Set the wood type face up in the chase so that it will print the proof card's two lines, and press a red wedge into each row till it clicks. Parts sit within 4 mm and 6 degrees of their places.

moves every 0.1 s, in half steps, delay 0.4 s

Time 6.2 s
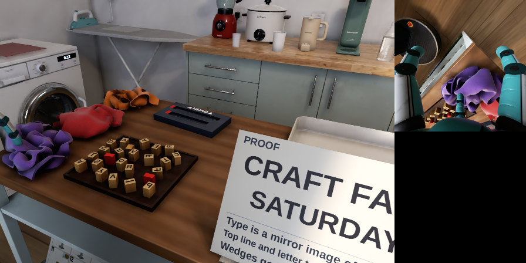C528 R376580387500600500526500597148t500416653i573542653m427542653e410508347

hold
R493502501505498502500t500506500i495497500m505497500
R481504503515498507500t500512500i490494500m510494500
R467502496525496513500t500511500i490494500m510494500
R456496487536494518500t500508500i491495500m509495500
R459486475539496520500t500506500i491495500m509495500
R475472463537506519500t500505500i491495500m509495500
R489462456533512519500t500506500i491495500m509495500
R519456458528528517500t500507500i491495500m509495500
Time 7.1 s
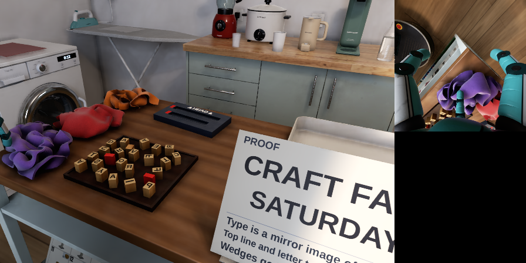C528 R371580387493599513524489597127t500428653i562536653m438536653e411514341

R556450464520546513500t500508500i490494500m510494500
R586452475512560512500t500508500i490494500m510494500
R600460483504566511500t500508500i490494500m510494500
R604466492498568510500t500508500i490494500m510494500
R605470495493568510500t500508500i489494500m511494500
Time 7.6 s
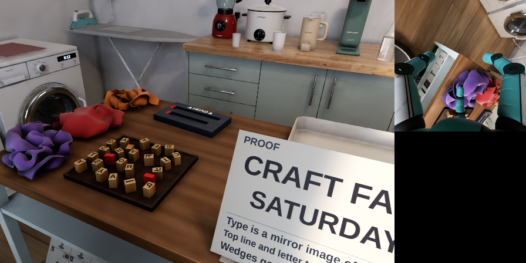C528 R367572379483590541535467587102t500437653i550529653m450529653e419533318

R607474496491568509500t500510500i489494500m511494500
R606478497491568509500t500512500i489494500m511493500
R606478497492568512500t500512500i490494500m510494500
R607480496492568512500t500513499i495497499m505497499
R609480496492570512500t500513499i496498499m504498499
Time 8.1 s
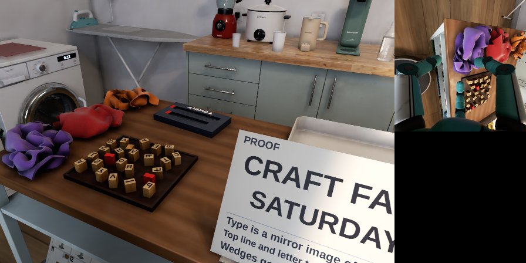C528 R395561374502588548583472548067t500451653i533519653m467519653e431540305

R608480498492570512500t500503499i495497498m505497498
R608482498494568513500t500509497i485491494m515491494
R610482499494566513500t500504500i500500501m500500501
R610482499497562512500t500502501i504502502
R609480501498560510500t500498501i505503502m495503502
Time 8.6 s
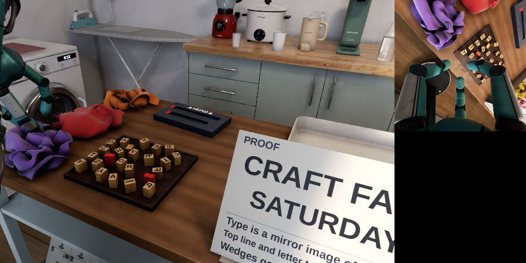C528 R424555373518592534598484490036t500471652i522513652m478513652e438541301

R607482500499554506500t500501501i503502501m497502501
R605482501500548504500
R588486500502536501500
R564490500503524499500
R538496499501514498500
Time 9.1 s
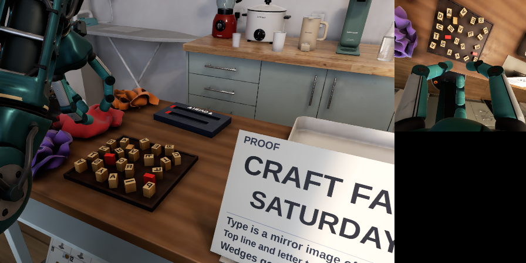C528 R453550372521596519579494438031t500474652i519511652m481511652e444541304

R518498499
R507498499
R502500501500500500500
hold
hold
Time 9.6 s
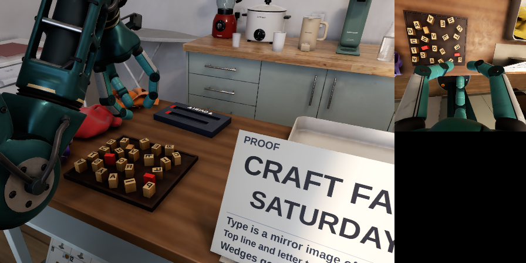C528 R471547372524596514561496421031t500476653i521512653m479512653e450539308

R501500498501500498500
R508500486505500498500
R522500470510502498500
R539504452513502495500
R552506438519504493500
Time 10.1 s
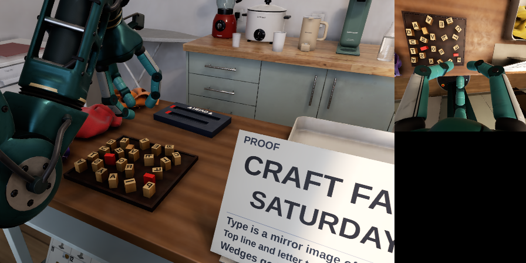C528 R471547372524596514561496421031t500476653i521512653m479512653e451539308

R565510424524504491500
R572514412527504488500
R575518406528506486500
R577518407526506485500
R579520408525506483500
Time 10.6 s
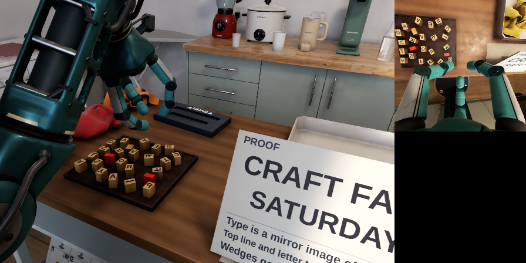C528 R480548361528593525559504419031t500476653i521512653m479512653e448542297

R578522410525506483500
R578524410525506483500
R577522412523506482500
R571522420521506483500
R560520430517504486500
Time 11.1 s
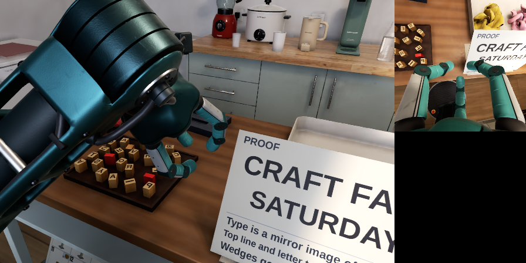C528 R500552337540579546557518420031t500476653i521512653m479512653e433542283

R546518446511504490500
R532516464508504493500
R517514481
R505510494
R500506500498500499500
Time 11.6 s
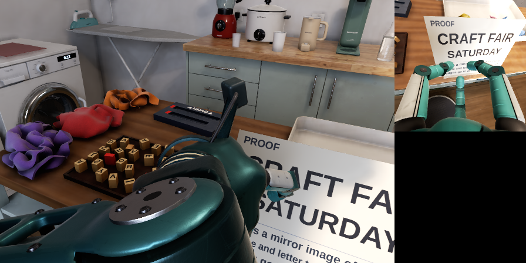C528 R518556317553561559557526422031t500476653i521512653m479512653e436543287

R499504502
hold
R500502500
hold
hold
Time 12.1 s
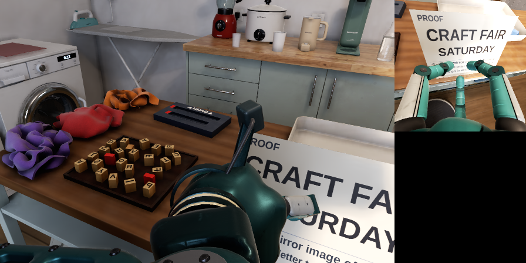C528 R522559313555558560556526422031t500476653i521512653m479512653e439543286

B500500502
B500500507
B500500516
B500500525
R499500502 B500500533
B500500540
B500500548
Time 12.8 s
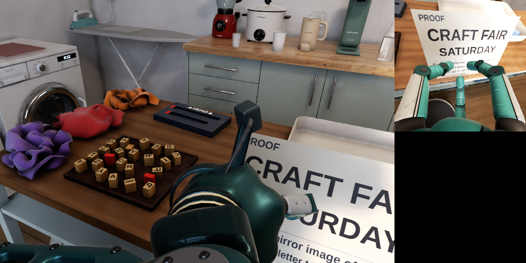C528 R521559314555559560557526422031t500476653i521512653m479512653e438543286

B500500555
B500500561
B500500566
R497500501 B500500571
R497500501500498500500 B500500576
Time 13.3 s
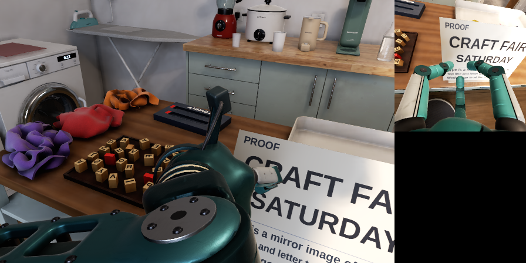C528 R513559326545559567568526431031t500476653i521512653m479512653e436543286

B500500580
B500500583
B500500584
B500500585
B500500586
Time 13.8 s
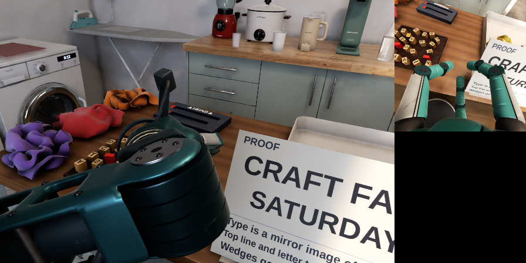C528 R495559344526559577583526451031t500476653i521512653m479512653e431543286

B500500586
B500500585
B500500583
B500500580
B500500575
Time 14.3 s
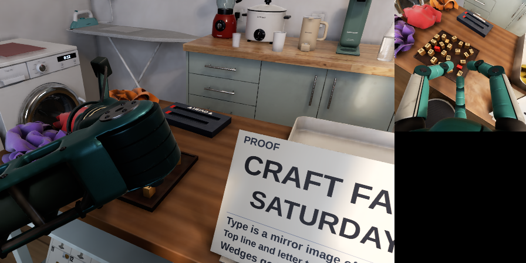C528 R471559357504559581594526476031t500476653i521512653m479512653e425543283

B500500571
B500500566
B500500560
B500500554
R502502501 B500500547
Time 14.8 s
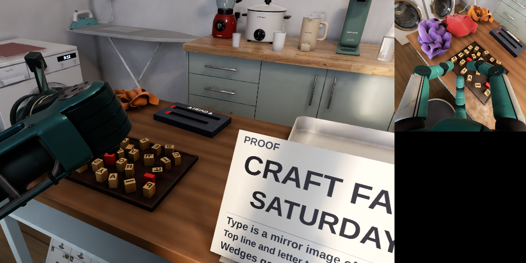C528 R440559364478559578596526507031t500476653i521512653m479512653e420543279

B500500539
B500500531
B500500523
B500500515
R502500501500502500500
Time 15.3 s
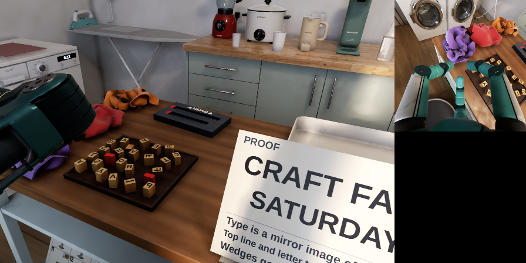C528 R421559363463559572593526526031t500476653i521512653m479512653e418543276

B508500501
B523500499
B539500499
R489504506 B548500499
B549500499
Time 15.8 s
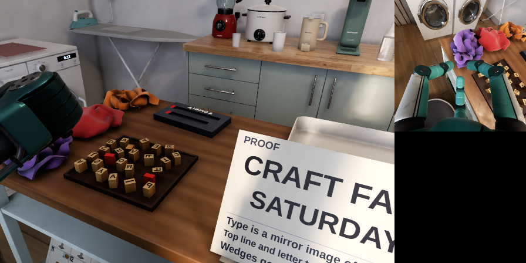C528 R415559362459559570591526532031t500476653i521512653m479512653e417543274

B543500499
B529500500
B511500499
B500500496
B498500489
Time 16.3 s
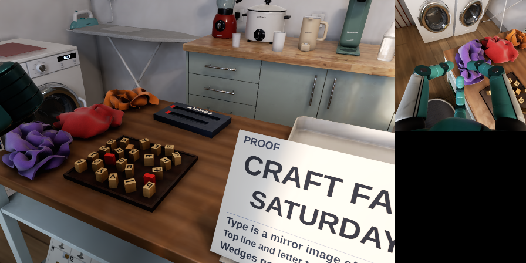C528 R396559374460559570591526531031t500476653i521512653m479512653e401543284

B500500481
B500500473
B500500466
B500500459
R505500498 B500500452
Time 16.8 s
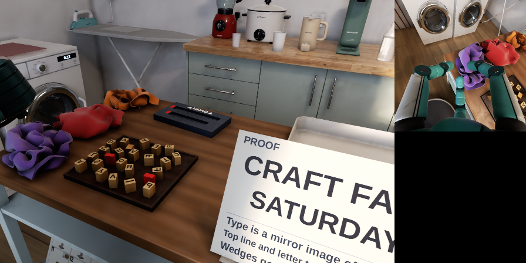C528 R396559375461558571592526529031t500476653i521512653m479512653e395543288

B500500447
R503500499 B500500441
B500500436
B500500430
B500500426
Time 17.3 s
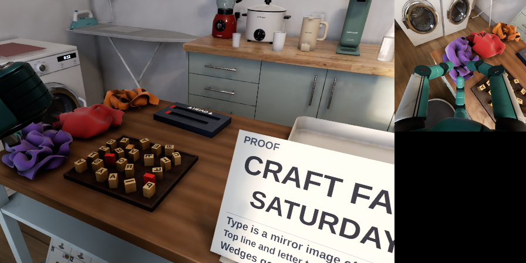C528 R409559377471559576595526516031t500476653i521512653m479512653e396543291

B500500423
R503500499 B500500420
B500500417
B500500415
B500500414
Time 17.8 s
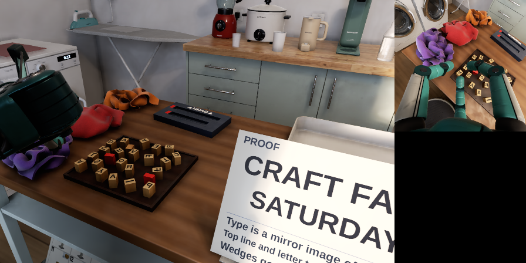C528 R433559376491559580596526492031t500476653i521512653m479512653e400543294

B500500412
B500500412
B500500413
B500500414
B500500416
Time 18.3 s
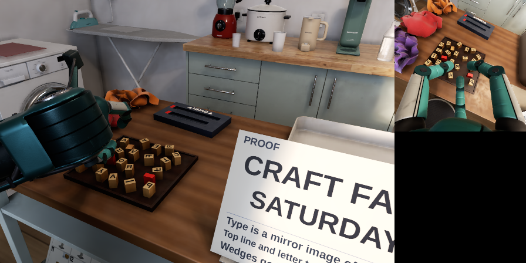C528 R462559365516559579589526463031t500476653i521512653m479512653e405543298

B500500419
B500500422
B500500426
B500500430
B500500435
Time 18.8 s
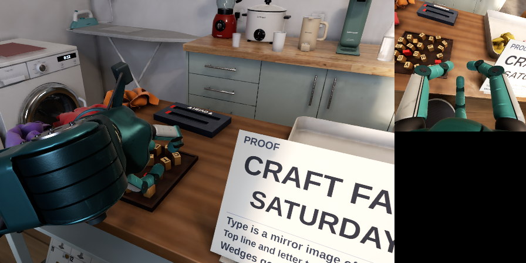C528 R486559346539559571573526437031t500476653i521512653m479512653e411543300

B500500440
B500500446
R499500502 B500500452
B500500458
B500500465
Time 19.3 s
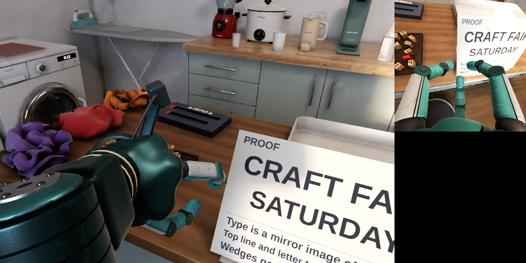C528 R500559325556559558555526421031t500476653i521512653m479512653e416543300

B500500472
B500500479
B500500487
R499500502 B501500495
B508500499
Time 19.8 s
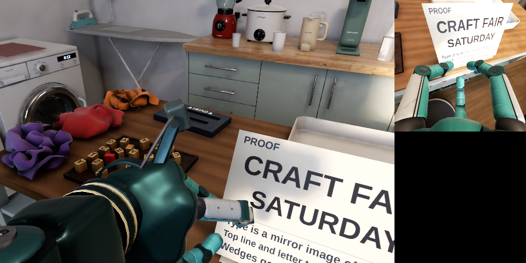C528 R506559311565559549542526413031t500476653i521512653m479512653e420543299

B521500500
B532500500
B532500501
R505504509 B520500501
hold
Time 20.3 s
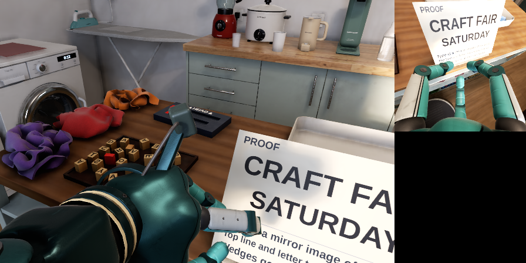C528 R508558309566558547539527412031t500476653i521512653m479512653e421543300

hold
hold
hold
hold
hold
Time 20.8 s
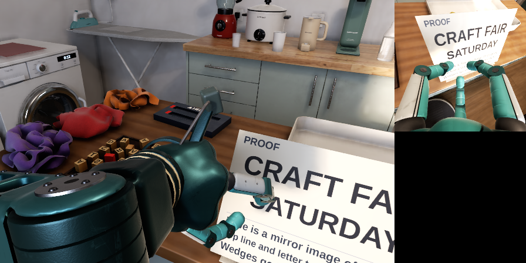C528 R514560322566559546539526411031t500476653i521512653m479512653e426543310

hold
hold
hold
hold
R496492518497498501500
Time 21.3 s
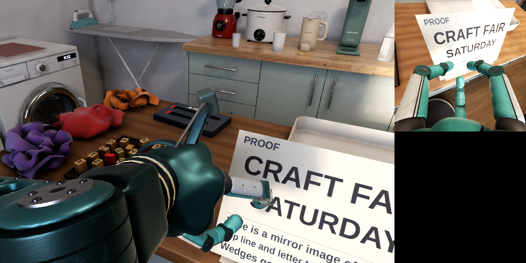C528 R513559320566559546539526412031t500476653i521512653m479512653e426543310

R490482537494494504500
R482478560489490506500
R474478578486486507500
R467480599483482508500
R462482614481478507500
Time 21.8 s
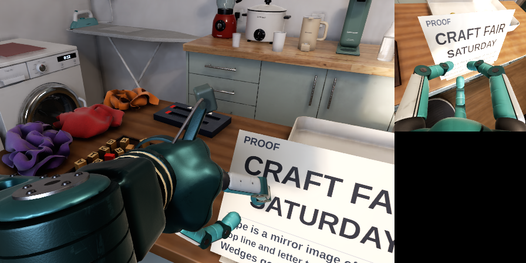C528 R512558322565560547540525412031t500476653i521512653m479512653e426543310

R460486623480478506500
R460490624478478505500
R458492624479478504500
R458496624478476501500
R458500624478476499500
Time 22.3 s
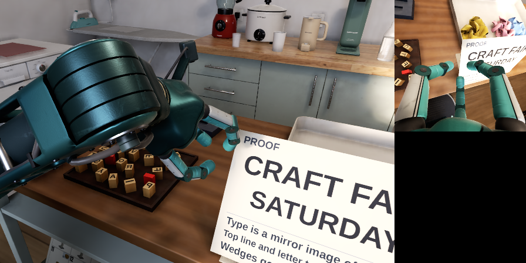C528 R505553343556569545549516415031t500476653i521512653m479512653e422543309

R459504622478478499500
R462508608481482498500
R468512591486484498500
R478516564490486498500
R486516542495490498500
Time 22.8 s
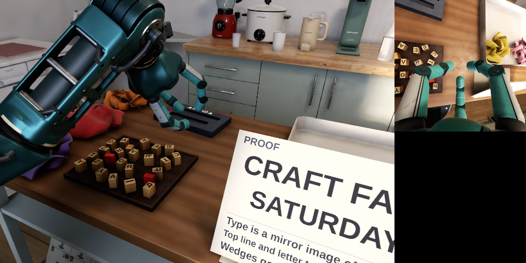C528 R494552375546580539565500424031t500476653i521512653m479512653e432543311

R494510519498496499500
R498504505
hold
hold
R500506500
